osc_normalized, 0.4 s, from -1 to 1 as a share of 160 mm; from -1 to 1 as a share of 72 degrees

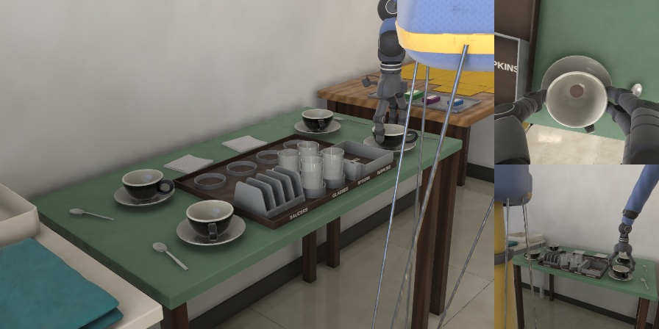R 205 -727 62, -1 -1 -100, -34 -94 1, 95, tips 0 -60 177, 15 57 178, -15 58 178. Base. Camera 144 954 618, 27 -89 -37, -96 -27 -5

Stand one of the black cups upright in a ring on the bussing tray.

[0.000, 0.000, 0.000, 0.000, 0.000, 0.000, -0.03, 0.000, 0.034, 0.001, 0.000, -0.042, 0.000, 0.000, -0.036, 0.000, 0.000, 0.000, 0.000]
